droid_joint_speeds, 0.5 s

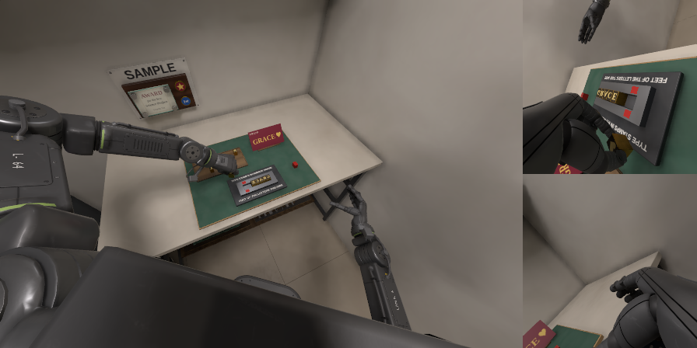R joints -17 17 -3 102 -50 9 148, 485 -191 74, 61 78 -10, 79 -61 6, 81, tips 13 -10 103, 18 89 104, 3 90 105, -11 90 102, -24 88 86. L joints 99 59 -136 106 109 -13 -60, 485 226 76, 30 6 -95, -19 98 0, 9, tips 13 -26 104, 12 -55 105, 6 -38 53, -9 -36 47, -18 -35 43. Torso joints 764. Base. Camera 124 17 624, 57 14 -81, 23 -97 0

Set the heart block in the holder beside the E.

[0.00, -0.01, 0.00, -0.01, 0.00, 0.01, 0.00, 0.00, 0.000, 0.000, 0.000, 0.000, 0.000, 0.000, 0.000, 0.000, 0.000, 0.000, 0.000, 0.000, 0.000, 0.000, 0.000, -0.51, -0.30, 0.74, -0.51, 0.67, -1.19, -1.72, 1.00, 0.000, 0.000, 0.000, 0.000, 0.000, 0.000, 0.000, 0.000, 0.000, 0.000, 0.000, 0.000, 0.000, 0.000, 0.000, 0.002, 0.000, 0.000, 0.000]
